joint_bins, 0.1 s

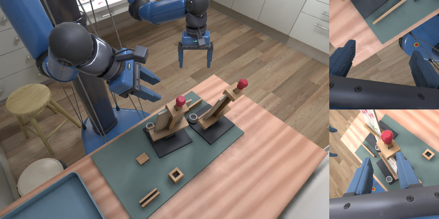R joints 11 7 127 40 -108 157, 495 -158 1153, 39 55 -74, 61 -75 -24, 42. L joints -11 4 115 1 -112 131, 455 142 1020, 11 -3 -99, -86 -50 -8, 94. Torso joints 817. Base. Camera 742 -450 1542, -37 51 -78, 81 59 0

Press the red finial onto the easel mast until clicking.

131 127 132 130 125 128 113 128 128 128 128 128 128 255 128 128 128 128
